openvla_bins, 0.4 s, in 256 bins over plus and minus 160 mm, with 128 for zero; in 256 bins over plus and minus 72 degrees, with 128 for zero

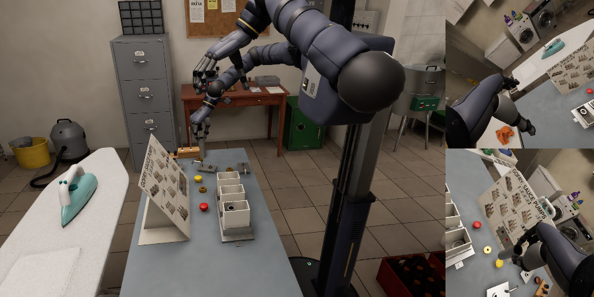R -95 -50 1297, 2 89 46, -78 30 -55, 11, tips 15 29 124, 16 66 125, 7 45 63, -10 42 56, -22 41 51. L -1 -154 723, 2 89 46, 99 -7 9, 96, tips 15 12 123, 21 -106 124, 4 -106 125, -13 -107 122, -28 -104 102. Base. Camera 807, -2 -89 -46

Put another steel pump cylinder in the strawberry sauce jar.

162 147 65 128 120 124 0 128 128 128 128 128 128 128 128 128 128 128 128 128 128 128 128 128 128 128 128 128 255 128 128 128 128 128 128 128 128 128 128 128 128 128 128 128 128 128 128
